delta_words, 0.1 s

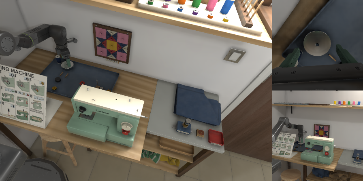R -395 829 908, 0 100 0, 59 0 -81, 95. Base. Camera 892, 9 77 63, 99 -12 0

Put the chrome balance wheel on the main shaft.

R down 14 away 1 B500500500
